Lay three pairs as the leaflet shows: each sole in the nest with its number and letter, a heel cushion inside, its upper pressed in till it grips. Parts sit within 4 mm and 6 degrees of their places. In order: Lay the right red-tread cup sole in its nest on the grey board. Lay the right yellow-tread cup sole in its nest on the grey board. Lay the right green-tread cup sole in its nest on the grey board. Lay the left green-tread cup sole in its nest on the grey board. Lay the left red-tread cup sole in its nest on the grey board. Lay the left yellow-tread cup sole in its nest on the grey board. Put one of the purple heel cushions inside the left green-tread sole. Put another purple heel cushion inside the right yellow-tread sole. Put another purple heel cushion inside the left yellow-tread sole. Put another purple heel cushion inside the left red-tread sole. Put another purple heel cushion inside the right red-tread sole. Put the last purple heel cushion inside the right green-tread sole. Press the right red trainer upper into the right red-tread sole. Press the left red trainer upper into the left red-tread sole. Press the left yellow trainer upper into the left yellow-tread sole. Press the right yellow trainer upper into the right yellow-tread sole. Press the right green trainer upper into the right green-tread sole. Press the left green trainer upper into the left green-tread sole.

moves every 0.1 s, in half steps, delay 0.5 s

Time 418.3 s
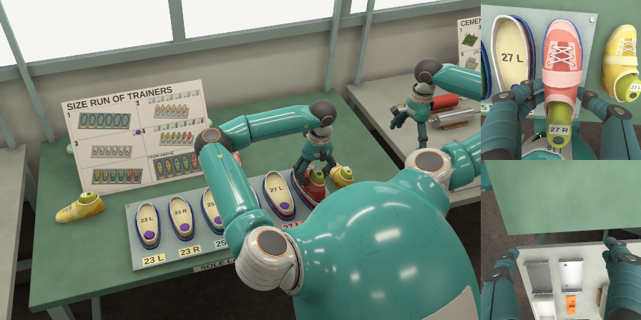C543 R626720508500600500475500597126t500425645i512574647m488574647e686669464 L551735481499600500596501529042t500530645i512470647m488472647e482680456

L498530500
L498530500
L498526500
L498520500
L498506500
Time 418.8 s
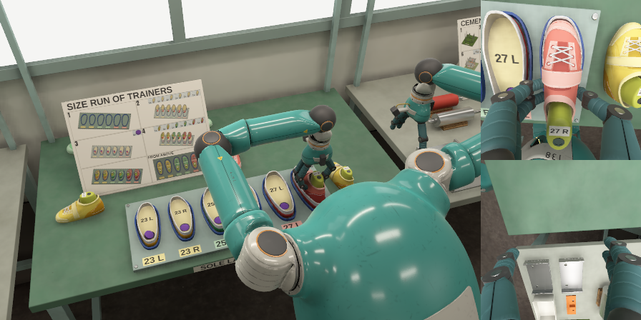C543 R626720508500600500475500597126t500425645i512574647m488574647e686669464 L552738481499600501596501529042t500530645i512469646m488471646e482682456

L498494500
L498488500
L498484500
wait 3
L502502500
L502506500
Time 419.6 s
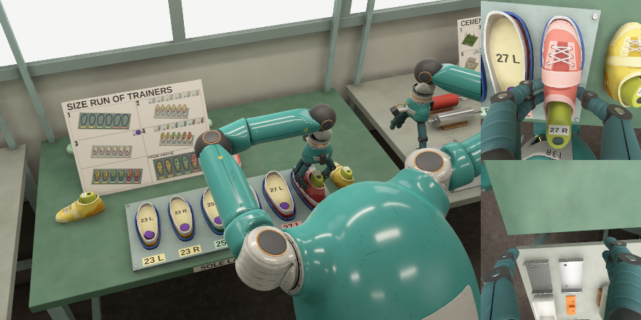C543 R626720509500600500475500597126t500425645i512574647m488574647e686669464 L551737481499600500596501529042t500530645i512470646m488471646e482682456

L500508498
Rt500505500i500496500m500496500 L500508498t500474491i500522494m500520494
R496500499500496500500t500513500i500488500m500488500 Lt500491498i500508499m500507499
R490500498500490500500i500488500 L500500500t500501500i500499500m500499500
R473500493500476500500t500510500i500489500m500490499 Lt500502500i500498500m500498500
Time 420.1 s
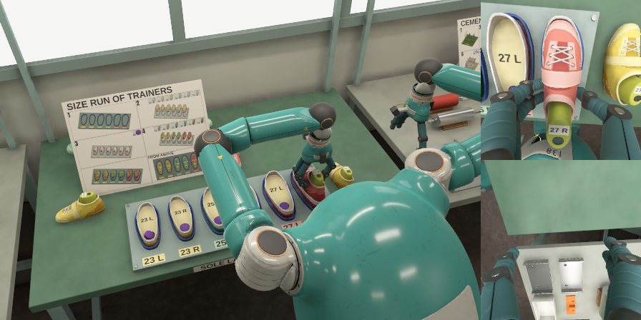C543 R626720508500600500475500597126t500425645i512574647m488574647e686669464 L551736481499600500596501529042t500530645i512470646m488471646e482681456

R455500490500458500500t500507500i500489500m500490500 L500498500t500503500i500497500m500497500
R438500485500440500500t500506500i500489500m500489500 L500492500t500504500i500497500m500496500
R424502483500428500500t500505500i500489500m500488500 L500482502t500512500i500489500m500488500
R416502482500422500500t500506500i500489500m500489500 L495462503500494500500i500490500
R414500480498420500500t500507500i500489500m500489500 L488444508498484500500t500503500i500498499m500497500
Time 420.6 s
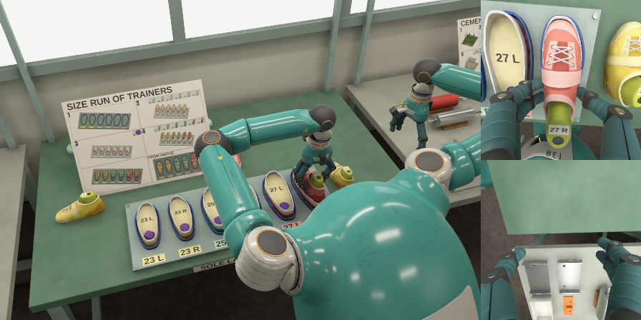C543 R625720508500600500470500595108t500437645i512562647m488563647e686669465 L551737481499600500596501529046t500532645i512468647m488470646e482682456

R414500480498420500500t500508500i500495500m500495500 L477450518496464497500t500507500i500494499m500493500
R416502480500422502500t500508500i500495500m500495500 L462466530495446495500t500514501i500487500m500486500
R416506482500422502500t500509500m500496500 L451484538493430493500t500516500i500483500m500483500e470490487
R420510483500424502500t500500499m500497500e425496562 L444496543493420493500i500488500e465494482
R432522485498436502500t500511499i500488498m500488498 L442500545493416491500
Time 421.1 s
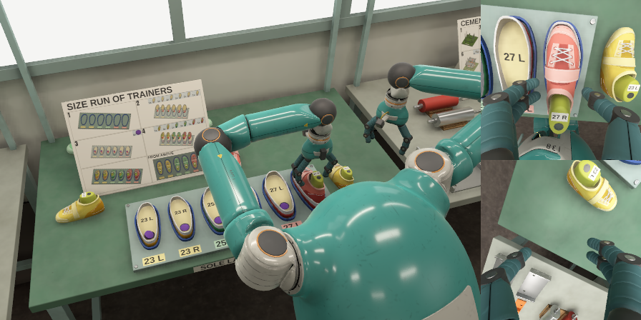C543 R605720504500600501419500559084t500446646i512546647m488547647e678668481 L551731481499600500595501532067t500542645i512458647m488459647e482679456

R447530487500450500500t500503500i500499500m500499500 L440500545495416491500t500502500
R469528491500470500500t500512499i500493499m500493499 L442500545496416489500
R485518495500486502500t500499501i500505501m500505501 L442500545498414489500
Rt500498500 L442500543500414490500
R500502500 L442500543502416490500
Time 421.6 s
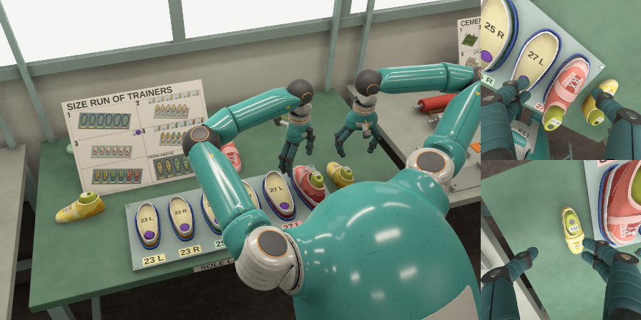C543 R582721498500600500401500490068t500455645i512540647m488540647e658668502 L539725491506600495559501580097t500557645i512444647m488443647e476675452

R500500500500500500500m500502500 L442500543504416490500
L444500543506416491500
L444500543508414491500
L444500543508414491500
L444500543509416493500
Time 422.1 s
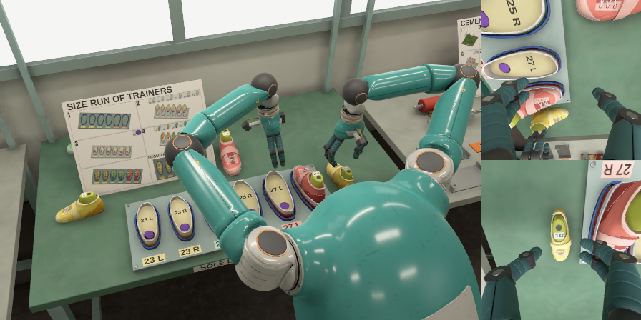C543 R576726497500600500405500470061t500460646i512538647m488538647e650670508 L523725503517598502482501598099t500559645i512443647m488442647e465677446

L444500541511416496500
L446498542511416496500
L448498542511418498500e510482504
L455500537510428500500
L467502529508444499500
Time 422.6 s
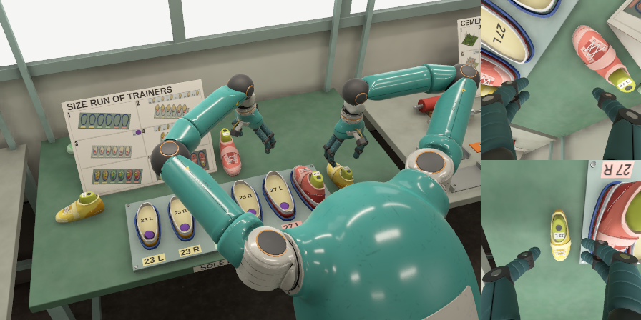C543 R576726497500600500405500470063t500459645i512539647m488539647e650670508 L507725516515596522417501555099t500559645i512443647m488442647e458676441

L479504519504464501500
R500500500 L490500511502482500500
L497500504502494500500
hold
hold
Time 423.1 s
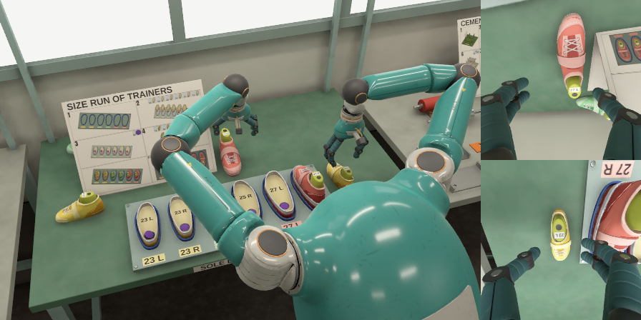C543 R576726497500600500405500470063t500459645i512539647m488539647e650669508 L493725526495593535401500485099t500559645i512443647m488442647e459673440

R502504500 L503504496
R502508500 L505510495
R502520500 L507524493500498500500
R502534500 L507540495
R502548500 L505554497
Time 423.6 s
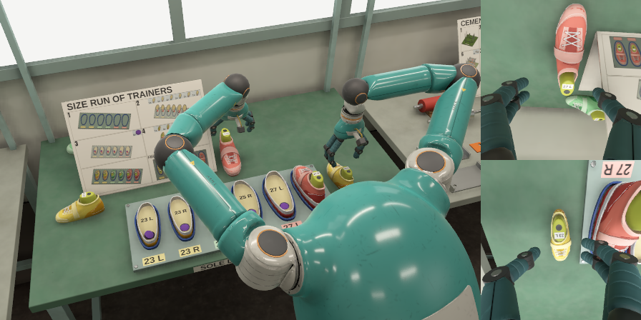C543 R576727497500600500405500470063t500459645i512539647m488539647e650669508 L490725528490593536404500473099t500559645i512443647m488442647e461673442

R500554500 L500562500
R500550498 L500558500
R500540498t500504500i500496500m500496500 L500548500t500494500i500504500m500504500
R500524500t500512500i500488500m500488500 L500530500t500486500i500512500m500512500
R500512500t500512500m500488500 L500514500i500512500m500512500
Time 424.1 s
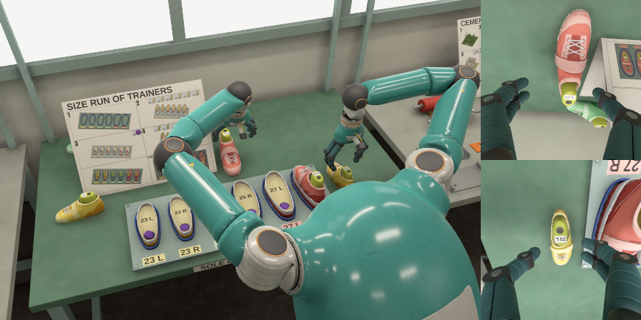C543 R577732497500600500405500470063t500459645i512539647m488539647e650671508 L492732527490593536404500472099t500559645i512443647m488442647e460675442

R500504500t500512500i500488500m500488500 Lt500492500i500512500m500512500
Rt500505500i500496500m500496500 L502502500t500508500i500512500m500512500
Rt500508498i500493498m500493498 Li500512500m500512500
Rt500520493i500484495m500484495 Li500512500m500512500
R498492502t500531486i500475491m500474491 Li500512500m500512500
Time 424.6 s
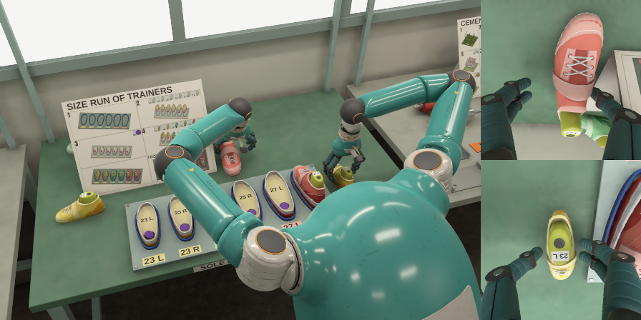C543 R577743497500600500405500470050t500466645i512533647m488533647e650675510 L492744527490593536404500472084t500550645i512449647m488449647e459682442

R495480503t500532486i500475491m500474491 Li500512500m500512500
R495454503t500532485i500474490m500473490 Li500511500m500512500
R496428501 Lt500483500i500505499m500505499
R498408502 Lt500491500i500503500m500503500
R498402502 Lt500485500i500502500m500502500
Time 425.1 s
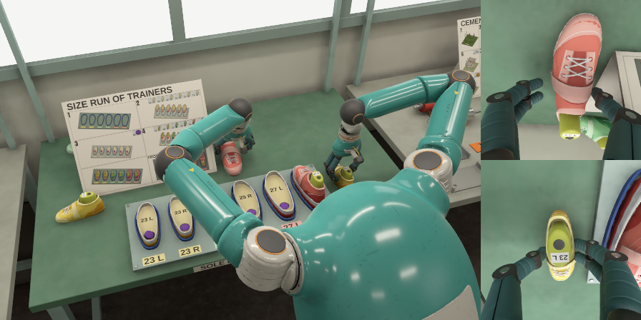C543 R577743497500600500405500470036t500473645i512526646m488526646e649676510 L492744527490593536404500472073t500556646i512467647m488466647e459683443

R500406502e498466489 Lt500495500i500503500m500503500
R500418500 Lt500481498i500512496m500513496
R500446500 Lt500470494i500521492m500521492
R500472500 Lt500466491i500524489m500522490
R500490500 Lt500464490i500527489m500525490
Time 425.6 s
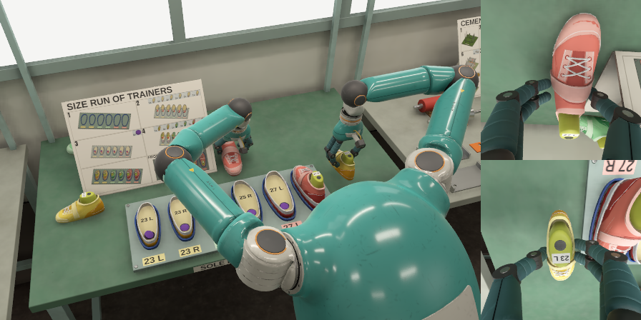C543 R576726497500600500405500470034t500474644i512525646m488526646e650671509 L492744527490593536404500472053t500547646i512477646m488477646e459683442

Li500528489m500526490
Lt500465490
hold
hold
hold
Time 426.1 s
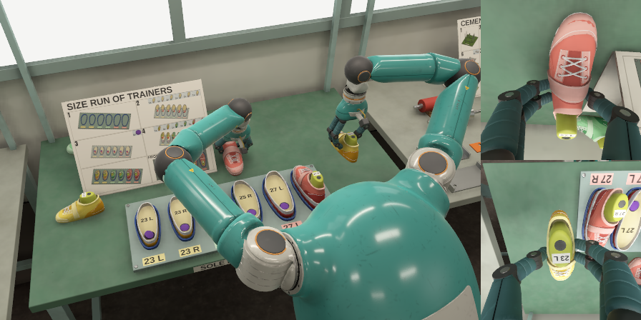C543 R576710497500600500405500470034t500474644i512526646m488526646e649665507 L492745527490593536404500472044t500541645i512480646m488481646e459683443

R500498500
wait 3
L503492496500506500500
L505480493500512500500
L509450483500530500500e485468481
L515422470500548502500e475460469
L523404459500566502500e472464463
L528410452500580502500e472472463
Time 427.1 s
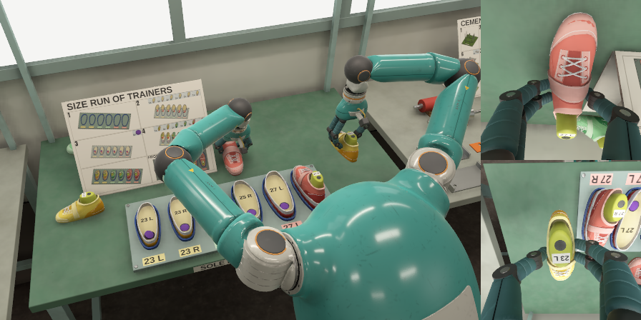C543 R576710497500600500405500470034t500474644i512526646m488526646e649665507 L492744527490593536404500472043t500541645i512480646m488482646e459683442

L530428452500586500500e477484470
L530456452500588500500e481500479
L530480452500588500500e486512487
L530492452500588502500
L530502452500588502500
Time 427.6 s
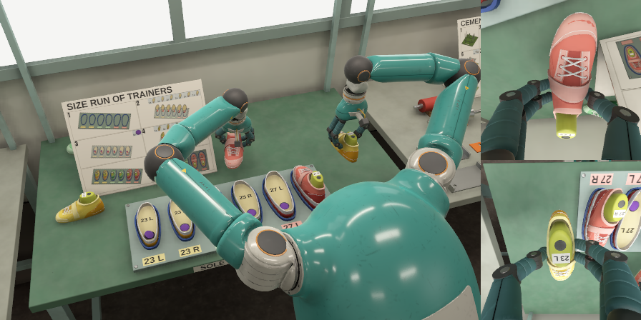C543 R576710497500600500405500470034t500474644i512526646m488526646e648665507 L496730521503593537400500508043t500541645i512480647m488482647e454676436

L532500455500586500500
L532498455500586500500
L534500455500588502500
L534500455500588502500
L534498455500588500500
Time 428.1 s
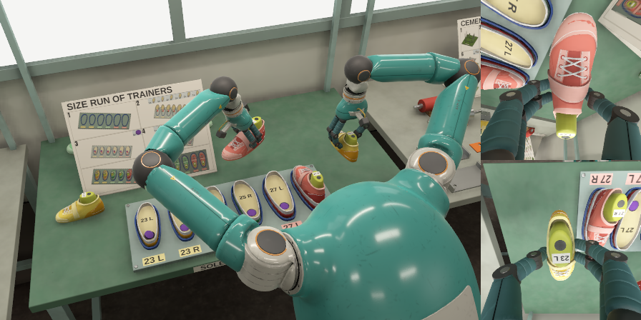C543 R576710497500600500405500470034t500474644i512526646m488526646e649665507 L505719508529593523438500578043t500541645i512480647m488482647e449676431

L534498453500586500500
L534502453500586502500
L536510453500586502500e537492531
L536520455500584500500e533488524
L531538461500574500500i500528488m500526488e527490519
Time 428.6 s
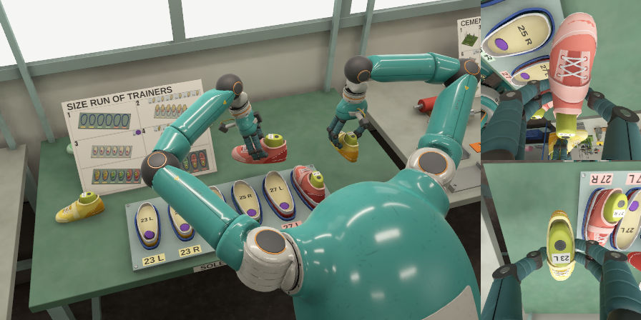C543 R576710497500600500405500470034t500474644i512526646m488526646e648665507 L514719494537593494516500599043t500541645i512480647m488482647e453681437

L523550469500558500500e520496513
L513542480500536500500e511504508
L508524491500518498500
R500500500 L503510496
L500502498500502500500
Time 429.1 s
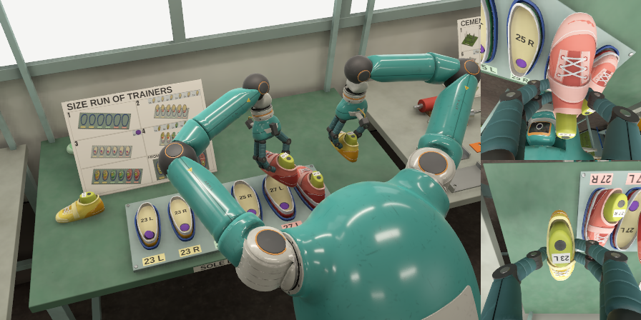C543 R576710497500600500405500470034t500474644i512526646m488526646e648665507 L524721481521593469583500556043t500541645i512480647m488482647e462680445

L500498500
hold
hold
L494498501498500500500
L490498500498502502500
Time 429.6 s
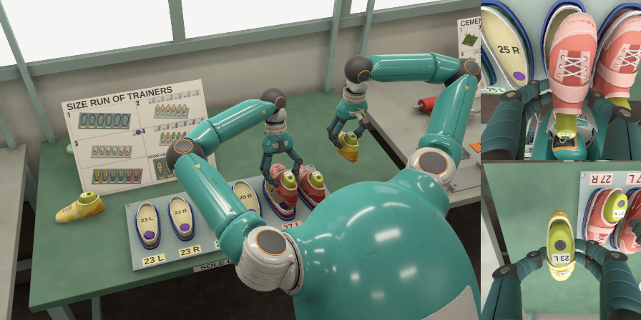C543 R576710497500600500405500470034t500474644i512526646m488526646e648665507 L527731476511593464596500528043t500541645i512480647m488482647e466681447

L488500500495502503500e502492500
L490502500495502503500e504486501
L494504501e500488498
L498508500e500488498
L500514500
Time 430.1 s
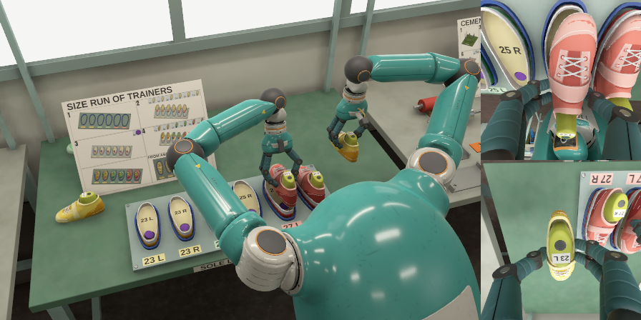C543 R576710497500600500405500470034t500474644i512526646m488526646e649665507 L526730476510592463596500527043t500541645i512480647m488482647e466681447

L500522500
L500524500
L500522500
L500522500
L500522500
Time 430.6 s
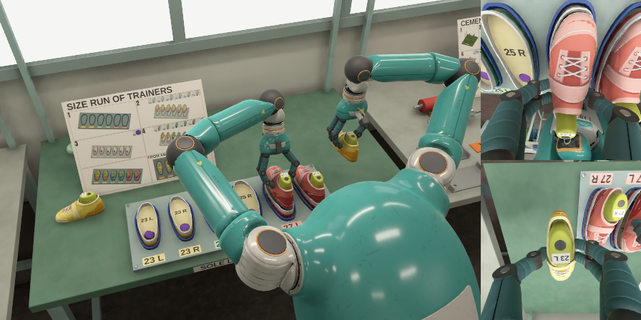C543 R576710497500600500405500470034t500474644i512526646m488526646e649665507 L524732476508592461597503526043t500541645i512480647m488482647e466679447

L500526500
L500530500
L500530500
hold
L500526500
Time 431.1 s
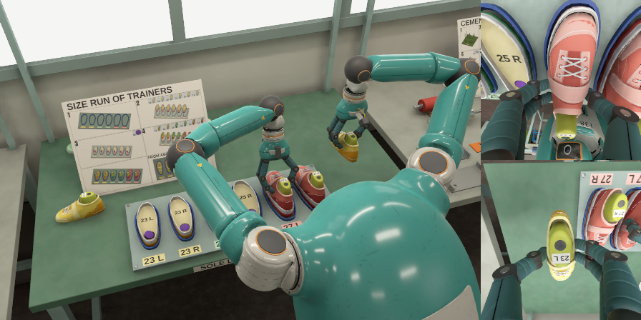C543 R576710497500600500405500470034t500474644i512526646m488526646e649665507 L524737476508592461597503526043t500541645i512480647m488482646e466682447

L500520500
L500506500
L500492500
L500488500
L500484498
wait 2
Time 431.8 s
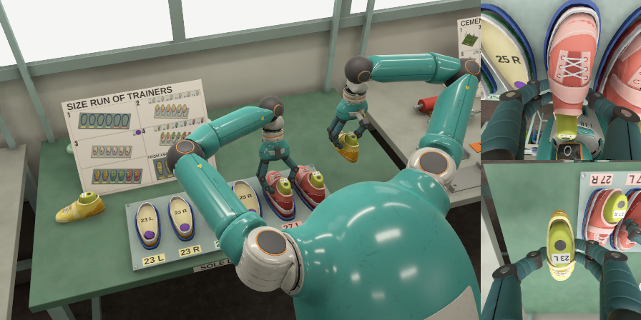C543 R576710497500600500405500470034t500474644i512526646m488526646e649665507 L524738476508592461597502526043t500541645i512480646m488482646e466682447

hold
L500502500
L500506500502500500500
L500508500
L500508498t500473494i500521492m500519492
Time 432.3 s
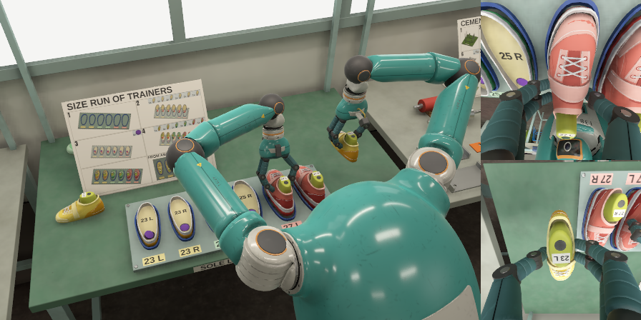C543 R576710497500600500405500470034t500474644i512526646m488526646e649665507 L524736476508592461597503526043t500541645i512480647m488482646e466681447

Lt500491499i500507498m500507498
L500498500t500501500i500499500m500499500
Lt500502500i500498500m500498500
Lt500503500i500497500m500497500
Lt500503500i500496500m500496500
Lt500511500i500480500m500480500
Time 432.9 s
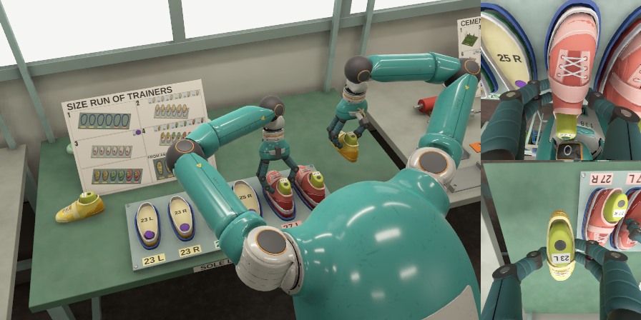C543 R576710497500600500405500470034t500474644i512526646m488526646e649665507 L524738476507592462597503526043t500541645i512480647m488482646e465682447

Lt500516500i500473500m500472500
Lt500511500
Lt500503500i500487499
L500500500504502501500t500497500
L504492501518502503500t500494501
L506482499534500506500t500494500
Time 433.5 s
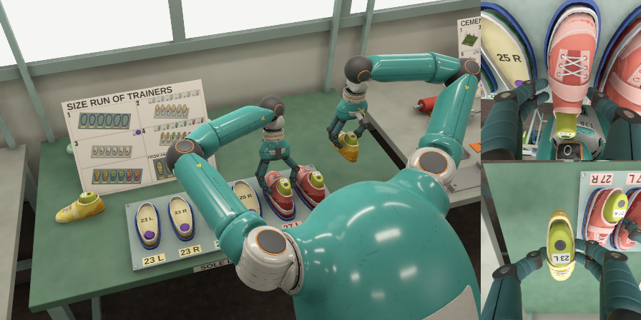C543 R576710497500600500405500470034t500474644i512526646m488526646e649665507 L524737476507592462597503526064t500550645i512468647m488470647e465682447

L509458497549500508500
L511436498553500509500
Rt500531487i500473490m500472490 L508428499536500506500e494436475
L504432501
L500452500
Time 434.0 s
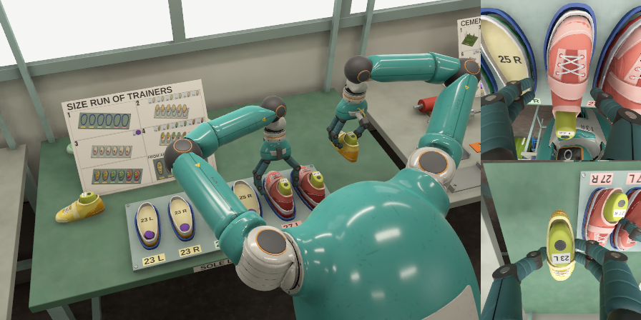C543 R576710497500600500405500470034t500474644i512526646m488526646e649665507 L525736476506595470597502525087t500554646i512450647m488451647e465680446

L500474500
L500490500
hold
L500500500
hold
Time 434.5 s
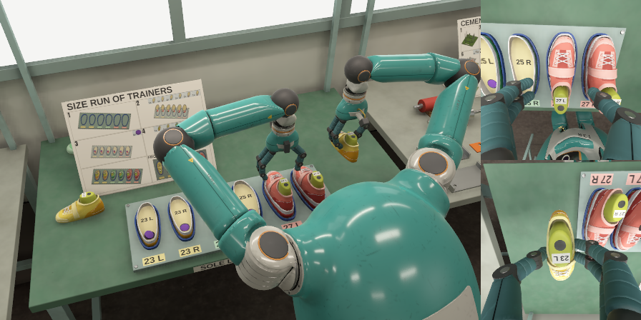C543 R576710497500600500405500470034t500474645i512525646m488526646e648665507 L527720477500600501597500525084t500551645i512450647m488451647e461666440

B501501501
B508504509
B520511523
L493502503500500500500 B533519539
B543525550
B547528555
B546528554
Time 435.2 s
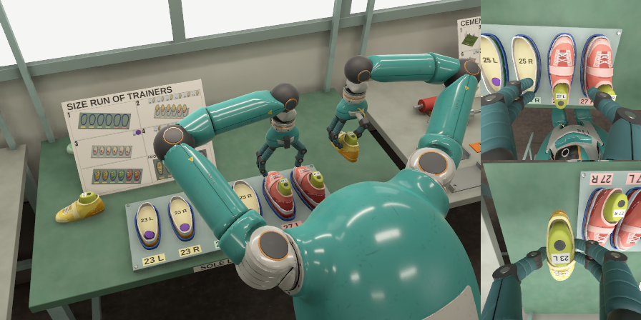C543 R576710497500600500405500470034t500474645i512525646m488526646e648665507 L526718477500600500597500525084t500551645i512450647m488451647e462664439

B541525549
B532518538
L504500499 B519510523
hold
hold
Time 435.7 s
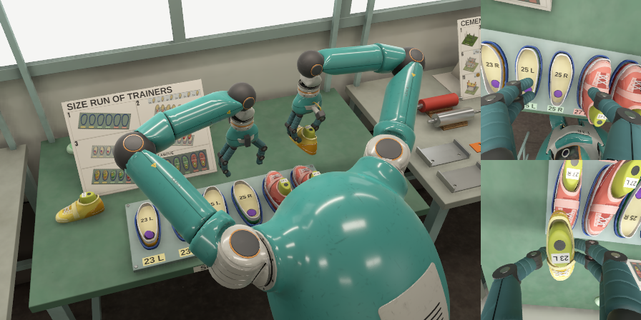C543 R541710507500600500410500456034t500474645i512525646m488526646e611665527 L495718479500600500592500539084t500551645i512450647m488451647e437664432

hold
hold
hold
hold
hold
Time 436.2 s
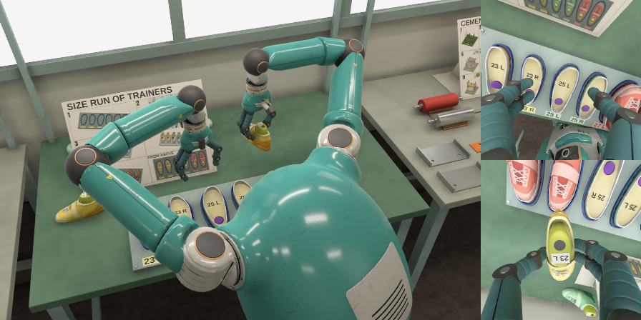C543 R511710510501600500416500445034t500474645i512525646m488526646e579665539 L469718477500600500586500550084t500551645i512450647m488451647e418664423

L498500498500504500500t500499500i500503500m500503500
L491500494500512502500t500497500
L476500486497530506500t500485500i500512500m500512500
L463500478496548510500t500498500i500502500m500502500
L451500467498566514500t500487499i500511499m500511499
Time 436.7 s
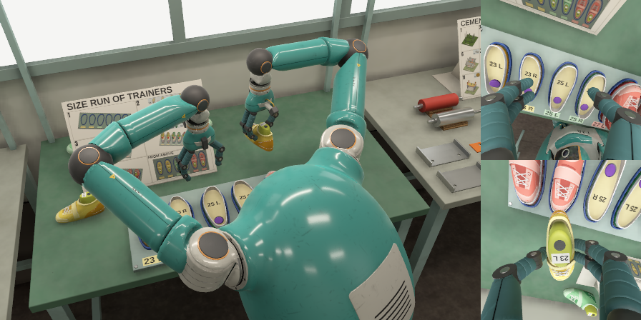C543 R513710510500600500416500446034t500474645i512525646m488526646e581665538 L471718477500600500587500550084t500551645i512450647m488451647e419664424

L441500462497580516500t500505500i500497500m500496500
L436500459499586518500e466506439
L434500459503586519500e466504427
L436500457505586517500i500497500
L436504457506586515500
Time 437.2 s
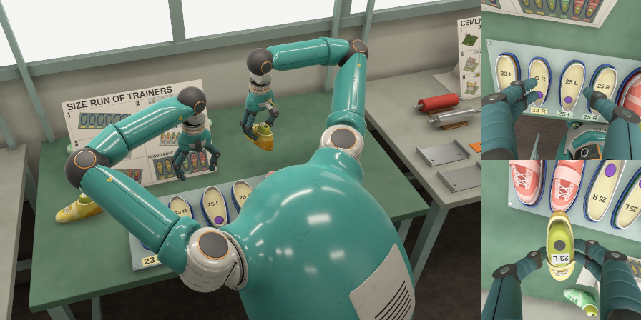C543 R513710510500600500416500446034t500474645i512525646m488526646e581665538 L466718474496600499595504530068t500542646i512457647m488458647e416665421

L434516457510586514500
L436530457512584512500
L443546462511574510500e489532370
L454556472509560508500e502524393
L472546483505538505500
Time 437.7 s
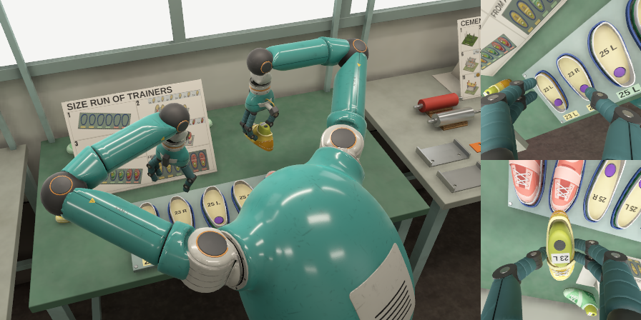C543 R513710510500600500416500446034t500474645i512525646m488526646e581665538 L449718463483598510587520454075t500547646i512455647m488455647e407668403

L487528492502520502500
L496512497
hold
hold
L498502500
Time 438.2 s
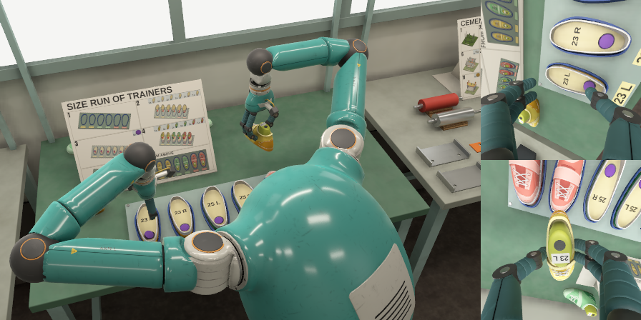C543 R513710509500600500416500446034t500474645i512525646m488526646e581665538 L433727453488594531534533412076t500547646i512454647m488454647e402677370

L496506501
L494514501
L492520501
L488524500502500498500
L488524500
L492516499500500500500
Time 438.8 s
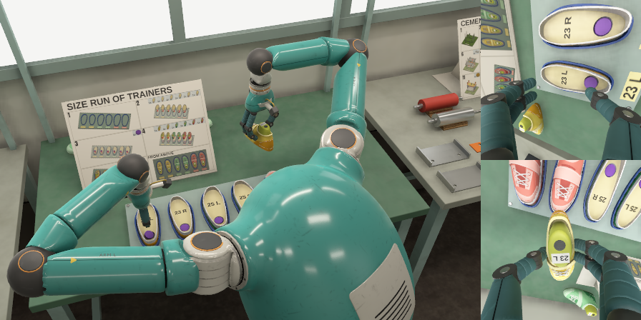C543 R513710510500600500416500446034t500474645i512525646m488526646e581665538 L431731452490594533526534410076t500547646i512454647m488454647e403678366

L498508500
L504508501
L508510499
L510510500
L510510500
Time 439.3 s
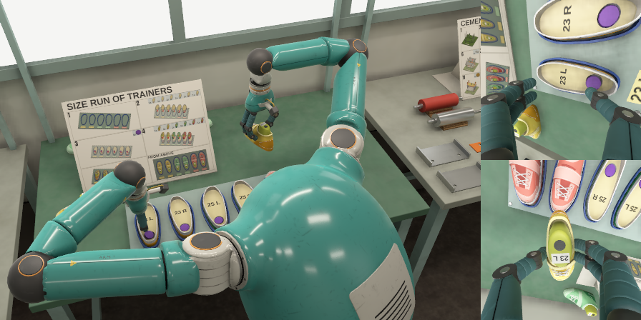C543 R513710510500600500416500446034t500474645i512525646m488526646e581665538 L429737452491594533526535410076t500547646i512454647m488454647e403680364

L506510499
L504508499
L504506499
L504504499
L502498498
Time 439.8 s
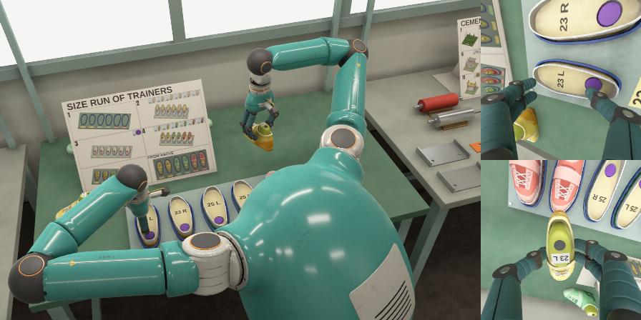C543 R513710510500600500416500446034t500474645i512525646m488526646e581665538 L430739452491594533526534410076t500547646i512454647m488454647e402681365

L502486500
L500466500
L500452500
L500460500
L500474500
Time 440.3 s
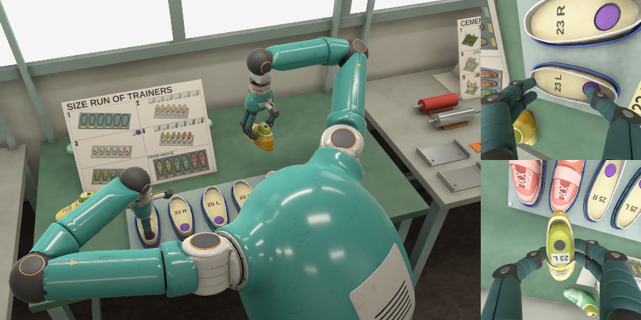C543 R513710510500600500416500446034t500474645i512525646m488526646e581665538 L431741451491594533526534410075t500547645i512454647m488454647e402682366

hold
hold
L500500500
hold
L500498500t500496500i500504500m500504500
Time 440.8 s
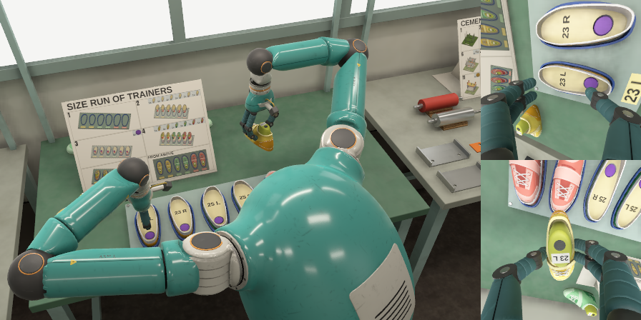C543 R513710510500600500416500446034t500474645i512525646m488526646e581665538 L431733451491594533526534410076t500547646i512454647m488454647e403679365

R494498497 L498492502500496500500t500495500i500505500m500505500
R488498490500502500500 L493482503498488500500t500495500i500505500m500505500
R467500476500504500500 L483466505496470499500t500497500e499482518
R445500462500506500500 L472456508496450497500t500486498i500511499m500511499e501478531
R424500447500508500500 L463466512495432495500t500495500i500504500m500504500e497484540
R410500434500510502500 L457482515493420493500t500501500i500499500m500499500e498488550
R400498429500510502500 L455492517493416493500e497496552
